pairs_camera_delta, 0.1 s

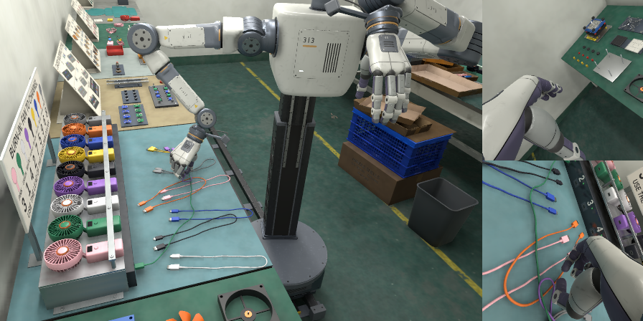R -205 56 1301, -23 76 61, -48 45 -75, 4, tips 17 33 106, 18 60 108, 6 44 74, -10 40 66, -21 39 60. L 262 -114 747, -5 84 54, -4 -54 84, 96, tips 15 12 123, 21 -106 124, 4 -106 125, -13 -107 122, -28 -104 102. Base. Camera 791, 5 -84 -54

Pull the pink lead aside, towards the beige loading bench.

R: position x=-1 y=+11 z=+10 rotation rx=+0.4 ry=-6.5 rz=-4.1 grip=+1 thumb thumb_x=+0 thumb_y=+0 thumb_z=+0 index index_x=-1 index_y=+0 index_z=+0 middle middle_x=+0 middle_y=+0 middle_z=+0 ring ring_x=+0 ring_y=+0 ring_z=+1 little little_x=+0 little_y=-1 little_z=+0 | L: position x=+0 y=+0 z=+0 | base forward=+0 left=+0 turn_left=+0.0
